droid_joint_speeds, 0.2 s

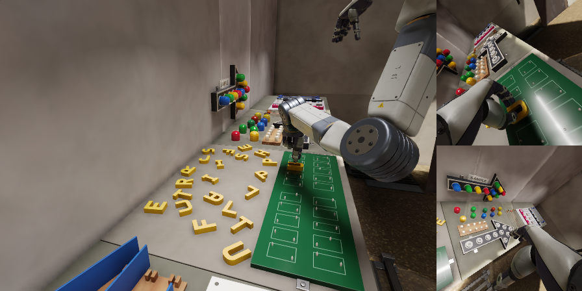R joints 99 10 -76 100 -117 102 -97, 517 60 461, 0 0 -100, 100 0 0, 96, tips 15 -12 123, 21 106 124, 4 106 125, -13 107 122, -28 104 102. L joints -20 30 9 113 52 -63 -35, 388 312 56, 0 0 -100, -82 58 0, 16, tips 15 -32 124, 24 -63 125, 7 -62 125, -10 -40 66, -22 -39 59. Torso joints 882. Base. Camera -345 784 413, 91 -22 -34, -25 -97 -3

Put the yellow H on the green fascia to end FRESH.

[0.00, -0.01, -0.01, -0.02, 0.00, -0.01, -0.01, 0.00, 0.000, 0.000, 0.000, 0.000, 0.000, 0.000, 0.000, 0.000, 0.000, 0.000, 0.000, 0.000, 0.000, 0.000, 0.000, 0.24, 0.11, -0.08, -0.21, 0.17, -0.06, -0.14, 0.48, 0.000, 0.059, 0.000, 0.000, -0.057, 0.000, 0.000, -0.060, 0.000, 0.000, 0.000, 0.000, 0.000, 0.000, 0.000, 0.000, 0.000, 0.000, 0.00]
